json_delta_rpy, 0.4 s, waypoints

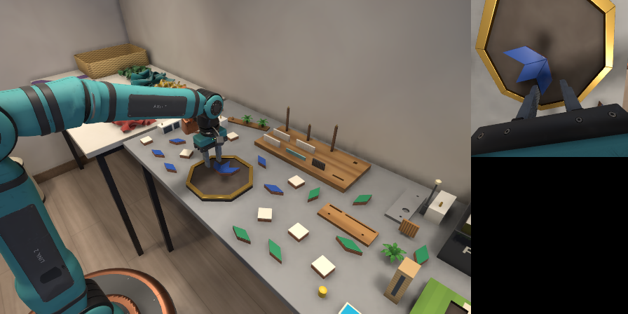R 557 264 49, 0 0 -100, -94 -34 0, 39. Base. Camera 387 -508 637, 25 77 -59, 94 -35 -5

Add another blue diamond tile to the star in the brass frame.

{"arm": {"position": {"x": -139.8, "y": 66.1, "z": -5.9}, "rotation": {"roll": -0.1, "pitch": -0.2, "yaw": -11.9}}, "base": {"forward": 0.1, "left": -0.1, "turn_left": 0.0}}
